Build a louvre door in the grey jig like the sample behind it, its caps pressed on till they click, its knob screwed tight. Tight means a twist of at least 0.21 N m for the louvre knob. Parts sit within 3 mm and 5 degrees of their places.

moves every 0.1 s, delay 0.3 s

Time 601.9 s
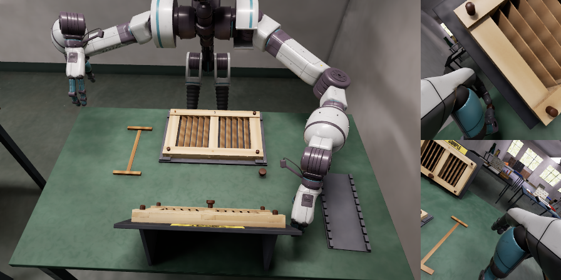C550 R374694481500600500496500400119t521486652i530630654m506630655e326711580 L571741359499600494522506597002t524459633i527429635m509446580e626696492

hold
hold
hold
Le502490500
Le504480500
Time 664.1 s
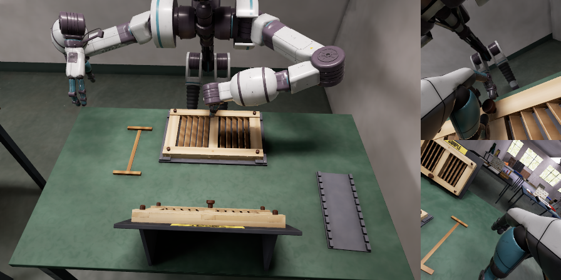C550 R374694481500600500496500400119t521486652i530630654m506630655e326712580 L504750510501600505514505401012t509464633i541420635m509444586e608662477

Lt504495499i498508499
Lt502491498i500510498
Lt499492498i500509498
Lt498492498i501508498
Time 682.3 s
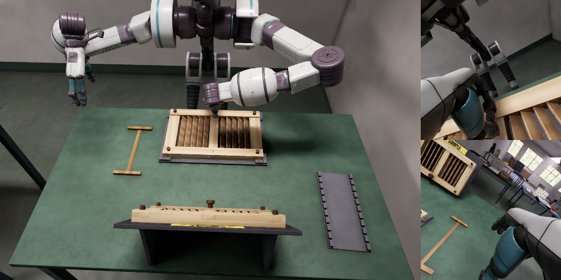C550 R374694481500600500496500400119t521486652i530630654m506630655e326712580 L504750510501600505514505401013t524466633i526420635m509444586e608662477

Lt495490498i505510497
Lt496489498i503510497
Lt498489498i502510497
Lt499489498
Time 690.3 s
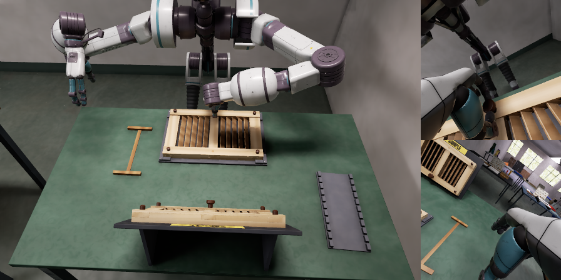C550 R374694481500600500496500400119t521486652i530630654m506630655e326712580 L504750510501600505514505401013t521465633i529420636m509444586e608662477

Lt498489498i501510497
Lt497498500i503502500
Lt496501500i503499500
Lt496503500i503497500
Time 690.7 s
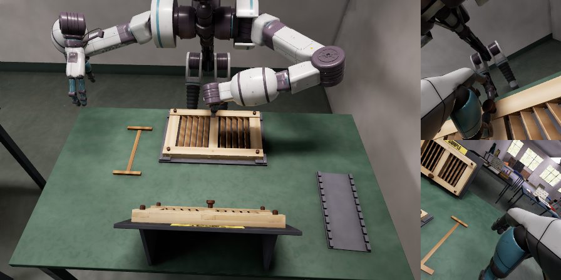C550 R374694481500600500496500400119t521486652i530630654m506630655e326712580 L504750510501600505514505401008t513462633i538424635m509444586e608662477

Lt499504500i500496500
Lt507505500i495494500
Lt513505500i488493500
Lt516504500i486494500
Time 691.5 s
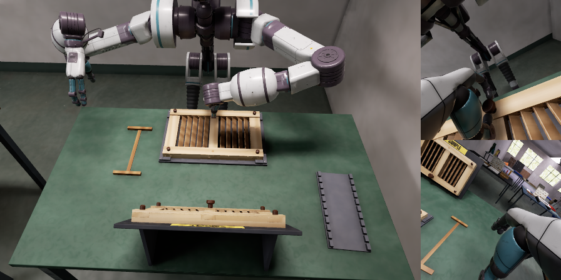C550 R374694481500600500496500400119t521486652i530630654m506630655e326712580 L504750510501600505514505401017t519467633i532416636m509444586e608662477

Lt499492498i501508498
Lt498492498i502508498
Lt497492498i504508497
Lt495491498i505509497
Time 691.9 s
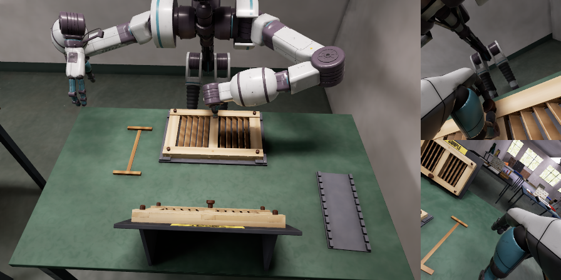C550 R374694481500600500496500400119t521486652i530630654m506630655e326712580 L504750510501600505514505401014t524466633i527419635m509444586e608662477

Lt495490498i505509497
Lt495490498i505510497
Lt496489498i503510497
Lt497489497i502510497
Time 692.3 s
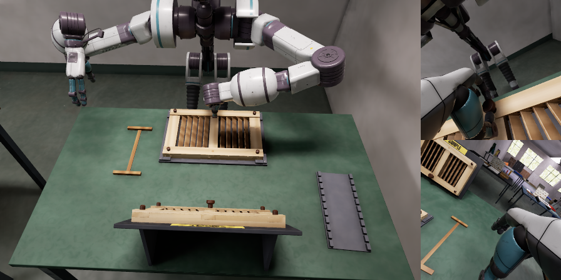C550 R374694481500600500496500400119t521486652i530630654m506630655e326712580 L504750510501600505514505401013t520465634i530420636m509444586e608662477

Li500509497
Lt496499500i503501500
Lt496502500i503497500
Lt498504500i503496500
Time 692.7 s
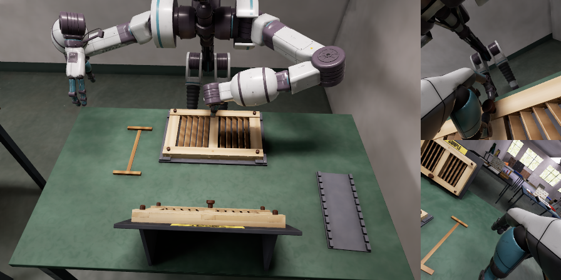C550 R374694481500600500496500400119t521486652i530630654m506630655e326712580 L504750510501600505514505401007t511461633i538424636m509444586e608662477

Lt504505500i498494500
Lt511506500i491493500
Lt515505500i486494500
Lt513503500i487497500
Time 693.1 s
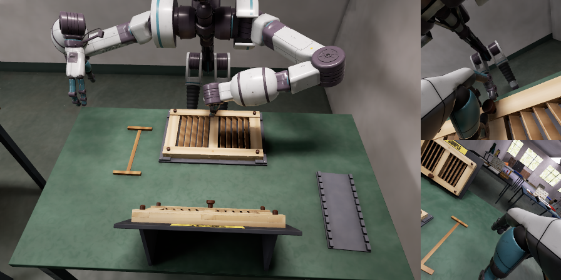C550 R374694481500600500496500400119t521486652i530630654m506630655e326712580 L504750510501600505514505401008t507462633i542423635m509444586e608662477

Lt508499499i493502499
Lt503494499i497507499
Lt501491498i500510498
Lt499492498i501509498
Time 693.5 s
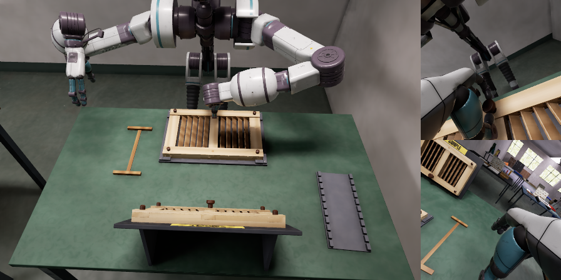C550 R374694481500600500496500400119t521486652i530630654m506630655e326712580 L504750510501600505514505401018t522468633i530416636m509444586e608662477

hold
Lt497492498i503508497
Lt496492498i505508497
Lt495491498i506509497
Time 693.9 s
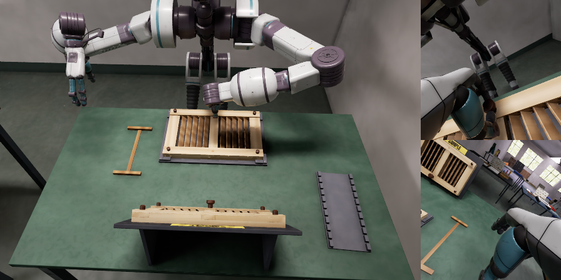C550 R374694481500600500496500400119t521486652i530630654m506630655e326712580 L504750510501600505514505401014t524466633i527420636m509444586e608662477

Lt495490498i505510497
Lt495489498i503510497
Lt496489498i502510497
Lt498489498i501510497
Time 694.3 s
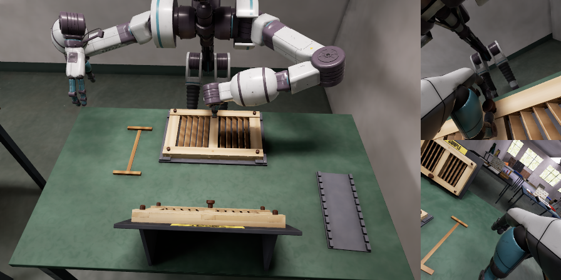C550 R374694481500600500496500400119t521486652i530630654m506630655e326712580 L504750510501600505514505401012t519465633i532420636m509444586e608662477

Lt497498500i504502500
Lt496501500i503498500
Lt497503500i503496500
Lt500505500i499495500
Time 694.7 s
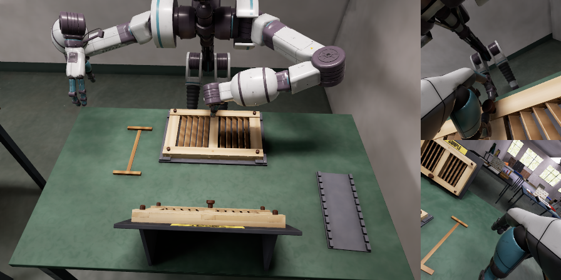C550 R374694481500600500496500400119t521486652i530630654m506630655e326712580 L504750510501600505514505401007t511461633i539424636m509444586e608662477

Lt508505500i493494500
Lt514505500i487493500
Lt515504500i486495500
Lt510501499i491500499
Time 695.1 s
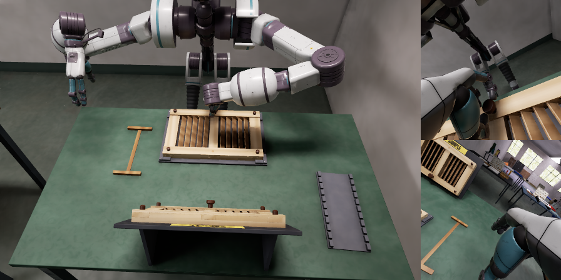C550 R374694481500600500496500400119t521486652i530630654m506630655e326712580 L504750510501600505514505401009t507463633i543422636m509444586e608662477

Lt505497499i496506499
Lt502492498i499510498
Lt500491498i501509498
Lt499492498
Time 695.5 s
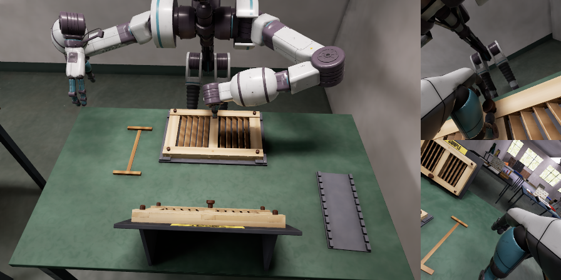C550 R374694481500600500496500400119t521486652i530630654m506630655e326712580 L504750510501600505514505401018t522468633i529415636m509444586e608662477

Lt498492498i503508497
Lt497492498i504508497
Lt495492498i505509497
Lt495491498i505509497
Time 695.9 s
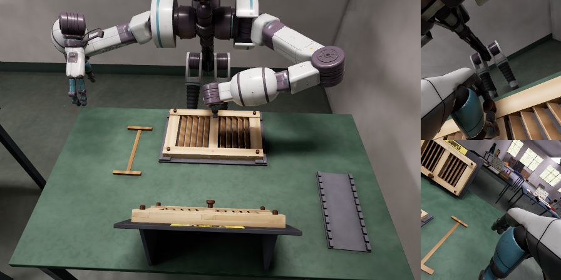C550 R374694481500600500496500400119t521486652i530630654m506630655e326712580 L504750510501600505514505401013t524466633i527420635m509444586e608662477

Lt495490498i504510497
Lt496489498i503510497
Lt498489498i502510497
Lt496497500i503503500
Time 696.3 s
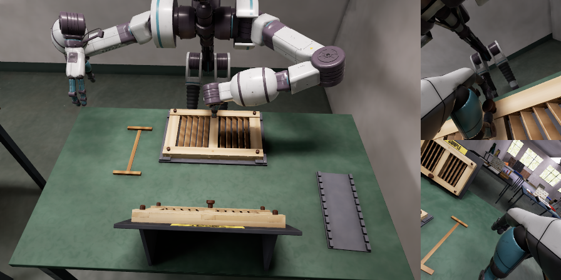C550 R374694481500600500496500400119t521486652i530630654m506630655e326712580 L504750510501600505514505401011t517464633i533421636m509444586e608662477

Lt496500500i503500500
Lt496502500i503497500
Lt498503500i501496500
Lt505505500i496494500
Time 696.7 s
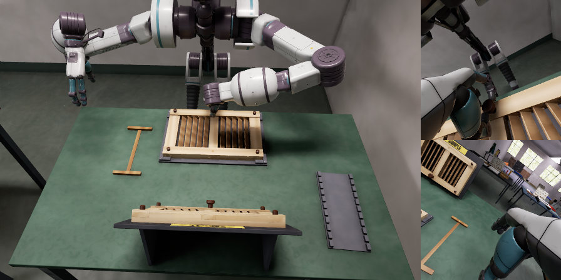C550 R374694481500600500496500400119t521486652i530630654m506630655e326712580 L504750510501600505514505401006t510461633i540425636m509444586e608662477

Lt512505500i489493500
Lt516505500i486494500
Lt512502499i489498499
Lt507498499i494503499
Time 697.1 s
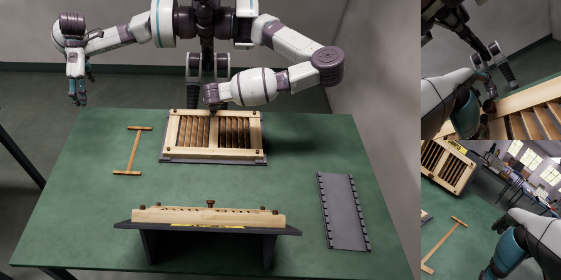C550 R374694481500600500496500400119t521486652i530630654m506630655e326712580 L504750510501600505514505401011t508464633i541421636m509444586e608662477

Lt503494498i499508498
Lt501491498i500510498
Lt499492498i501509498
Lt498493499i502508498
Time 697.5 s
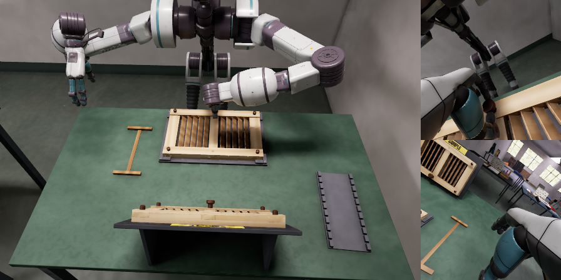C550 R374694481500600500496500400119t521486652i530630654m506630655e326712580 L504750510501600505514505401017t524468633i527417635m509444586e608662477

Lt497492498i504508497
Lt496492498i505508497
Lt495491497i505509497
Lt495490498i504510497
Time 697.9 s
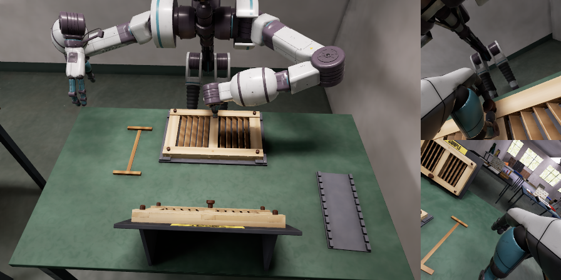C550 R374694481500600500496500400119t521486652i530630654m506630655e326712580 L504750510501600505514505401013t523466633i527420635m509444586e608662477

Lt496489498i504510497
Lt497489498i502510497
hold
Lt500493499i499506498
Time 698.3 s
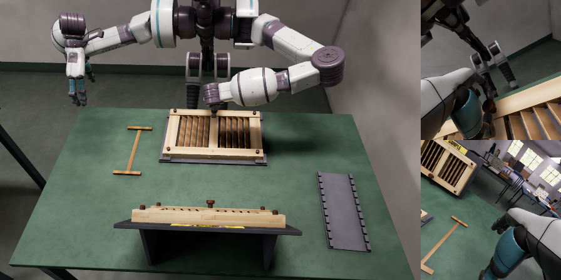C550 R374694481500600500496500400119t521486652i530630654m506630655e326712580 L504750510501600505514505401010t516464633i535422635m509444586e608662477

Lt498498499i501501499
Lt496502500i503497500
Lt497503500
Lt503505500i498494500
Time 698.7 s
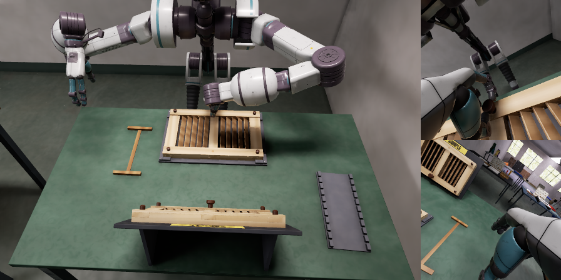C550 R374694481500600500496500400119t521486652i530630654m506630655e326712580 L504750510501600505514505401005t510460633i540425635m509444586e608662477

Lt511506500i491493500
Lt515505500i486493500
Lt499500500i501500500
Lt499500500i500499500m500501502
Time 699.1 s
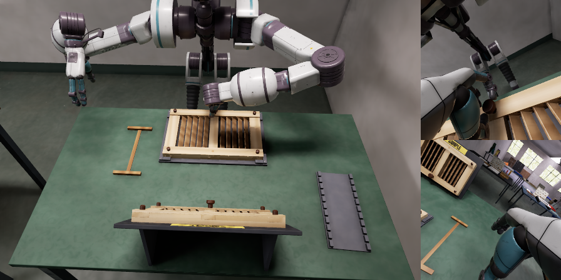C550 R374694481500600500496500400119t521486652i530630654m506630655e326712580 L504750510501600505514505401010t508463633i542422635m509444586e608662477

Lt505503500i493498500m500501506
hold
Lt507497500i492503500m500500504
Li498505500
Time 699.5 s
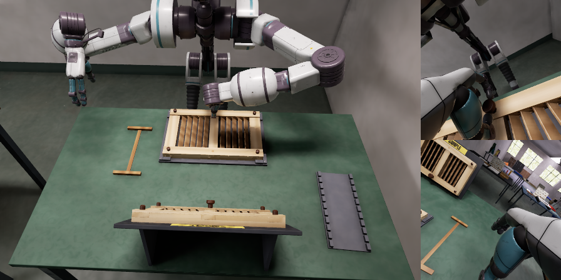C550 R374694481500600500496500400119t521486652i530630654m506630655e326712580 L504750510501600505514505401015t515466633i537417635m509445587e608662477

Li500505500
Lt500502500
Lt501499499i501502499
Lt501497498i501504498m500500497
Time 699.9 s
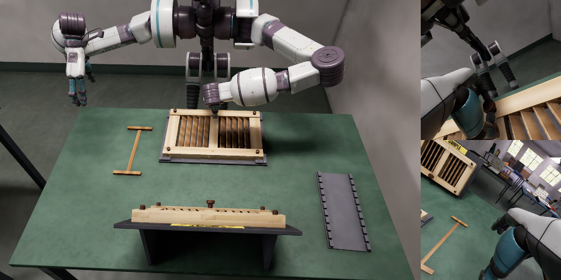C550 R374694481500600500496500400119t521486652i530630654m506630655e326712580 L504750510501600505514505401015t523467634i526418636m509445593e608662477

Lt501494498i501505498m500501496
hold
L500500500t501494498i501506498m500500496
Lm500500496
Lm500500496
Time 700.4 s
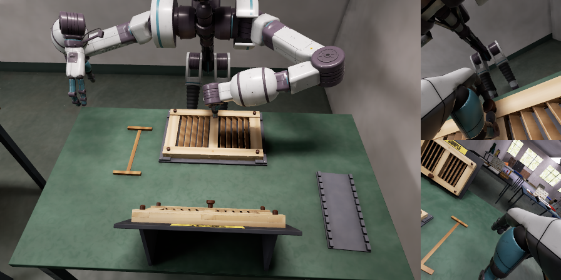C550 R374694481500600500496500400119t521486652i530630654m506630655e326712580 L504750510501600505514505401014t524466633i526419635m509446590e608662477

Lm500500496
hold
Lm500500496
hold
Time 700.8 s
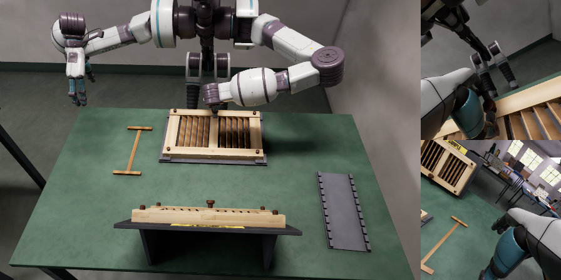C550 R374694481500600500496500400119t521486652i530630654m506630655e326712580 L504750510501600505514505401013t524466633i526419635m509446585e608662477

Lm500499497
hold
hold
hold
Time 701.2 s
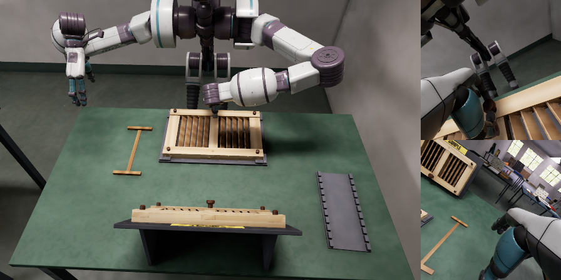C550 R374694481500600500496500400119t521486652i530630654m506630655e326712580 L504750510501600505514505401013t524466633i526419635m509446580e608662477

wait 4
Li501504499m500500501
Lt500501500i500497500m500500502
Lt500503500i500495500m500500503
Lt501503500m500500504
Li499498500
Lt502500500m500500503
Lt502500500m500500502
Lt501498500i500503500m500500502
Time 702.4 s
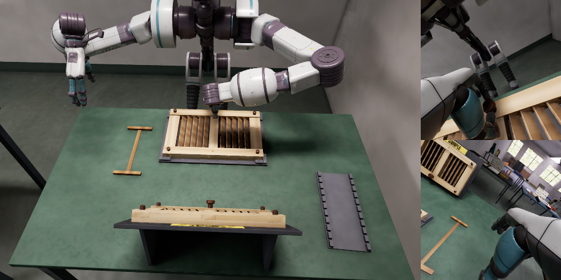C550 R374694481500600500496500400119t521486652i530630654m506630655e326712580 L504750510501600505514505401018t524468633i526415635m509445582e608662477

Lt501495499i501507499
Lt500491498i501510498m500500501
Lt498491498i501509498m500500501
hold
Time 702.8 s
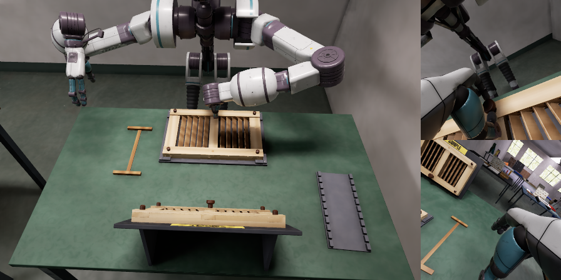C550 R374694481500600500496500400119t521486652i530630654m506630655e326712580 L504750510501600505514505401017t526468633i526416635m509445586e608662477

Lt496492498i502507498m500500501
Lt495492497i504508497
Lt493491497i506508497
Lt493490498i507509497
Lt493489498i506510497
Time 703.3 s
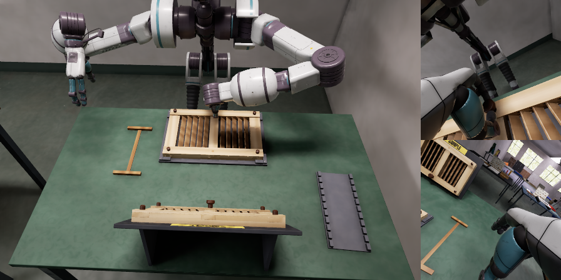C550 R374694481500600500496500400119t521486652i530630654m506630655e326712580 L504750510501600505514505401013t525465633i526419636m509445587e608662477

Lt494489498i504511497m500500501
Lt496488497i502510497
Lt498491498i500508498
Lt498495499i501503499
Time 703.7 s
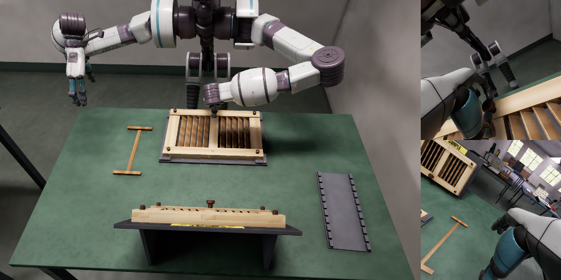C550 R374694481500600500496500400119t521486652i530630654m506630655e326712580 L504750510501600505514505401010t517463633i535421635m509445587e608662477

Lt496500499i503498500
Lt495502499i503497500
Lt499504499i500495500
Lt507506500i493493500
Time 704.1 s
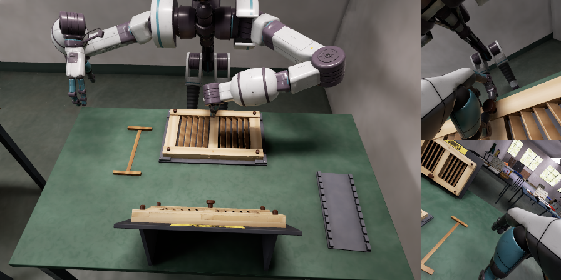C550 R374694481500600500496500400119t521486652i530630654m506630655e326712580 L504750510501600505514505401005t511461634i541425635m509445588e608662477

Lt514506500i487493500
Lt515504500i486495500
Lt499500500i501500500
Lt503502501i498499500m500501504
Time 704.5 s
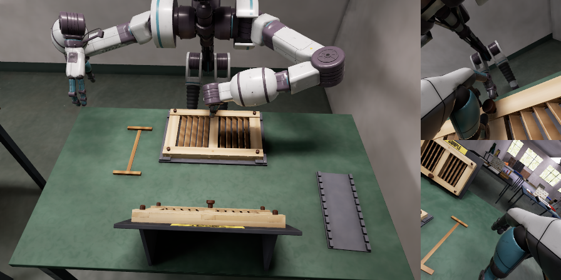C550 R374694481500600500496500400119t521486652i530630654m506630655e326712580 L504750510501600505514505401011t509464632i541420635m509445588e608662477

Lt503502501i496498500m500501505
Lt506500500i492501499
Lt503495500i496505500
Li499505500
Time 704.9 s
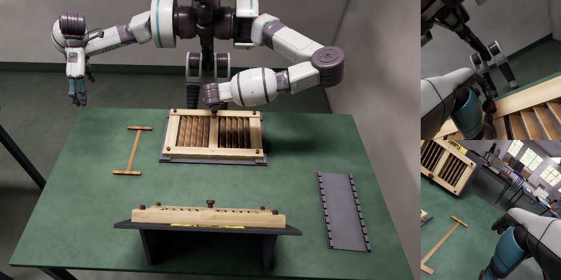C550 R374694481500600500496500400119t521486652i530630654m506630655e326712580 L504750510501600505514505401017t518467633i533416636m509445589e608662477

Lt501500500i501505500
Lt500500499i500502499
Lt501493497i501507497m500500497
Lt502486494i502512494m500501496
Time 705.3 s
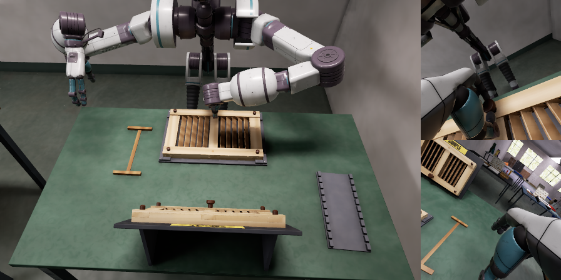C550 R374694481500600500496500400119t521486652i530630654m506630655e326712580 L504750510501600505514505401014t524466634i526418635m509446593e608662477

Lt502483494i503514493
Lt502483494i503515493m500500496
Lt502484494m500500496
Lm500500496
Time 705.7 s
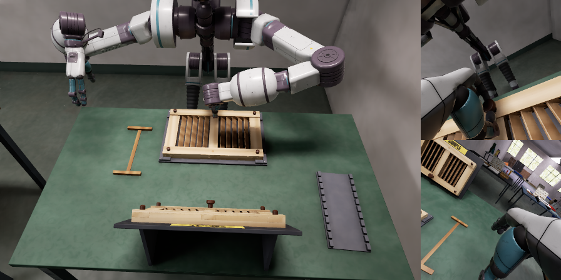C550 R374694481500600500496500400119t521486652i530630654m506630655e326712580 L504751510501600505514505401012t524465633i526420635m509446590e608662477

Lm500500496
hold
Lm500500496
L500500501500502500500
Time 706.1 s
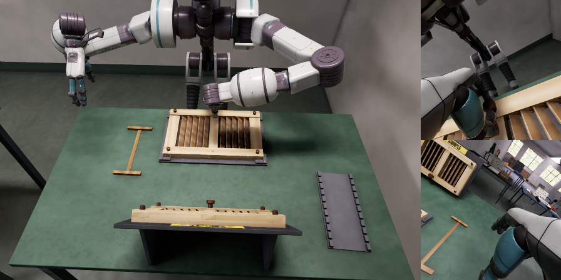C550 R374694481500600500496500400119t521486652i530630654m506630655e326712580 L504751510501600505514505401011t524464633i526420635m509447585e608662477

L500500501500507500500m500499497
L500500501500511500500
L500500501500512500500
L500500501500513500500m500499498
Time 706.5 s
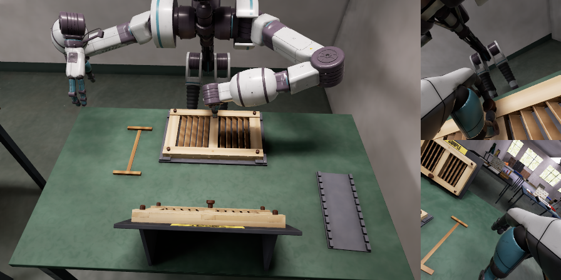C550 R374694481500600500496500400119t521486652i530630654m506630655e326712580 L504751510501600505512505401011t524464633i526420635m509446581e607662477

L501500502500513500500e485497493
L501500502500512500500
L500500501500509500500
L500500501500506499500
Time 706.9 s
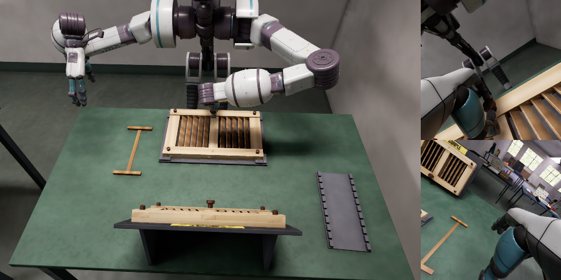C550 R374694481500600500496500400119t521486652i530630654m506630655e326711580 L504751510501600505495505400012t526464633i526420635m509445579e603663474

L500500501499505499500
L501500501499505500500
L501500501500505500500
L501500501500504500500
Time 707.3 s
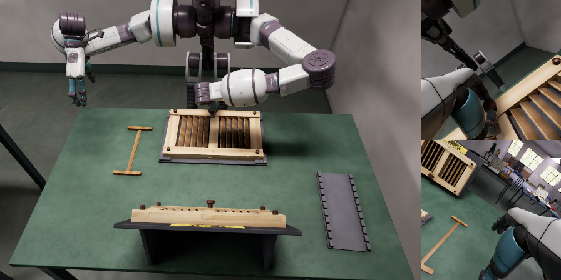C550 R374694481500600500496500400119t521486652i530630654m506630655e327712580 L504750510502600505485505401012t527464633i526420635m509445578e599662472

L500500501500504500500t498485494
L500500501500505500500
L501500501500505500500
L501500501499505500500
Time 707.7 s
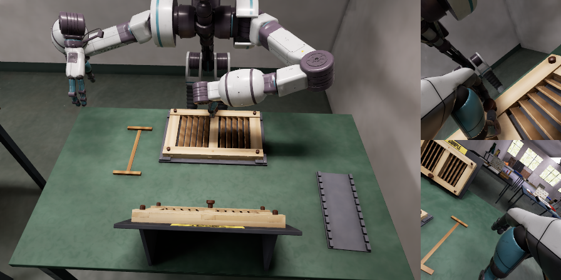C550 R374694481500600500496500400119t521486652i530630654m506630655e327711580 L504750510502600504480505402012t527464633i526420635m509445578e597662471

L500500501499505500500e493495497
L500500501500506500500
L501500501500509500500
L501500501500511500500
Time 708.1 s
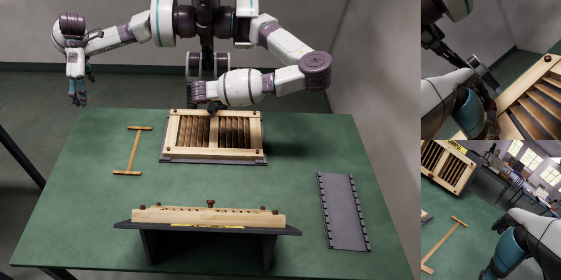C550 R374694481500600500496500400119t521486652i530630654m506630655e327711580 L504750510502600504474504404012t527464633i526420635m509445578e595662470

L501500501500509500500
L500500501500506500500
L500500501499505500500t496485494i503516493
L500500501499505500500
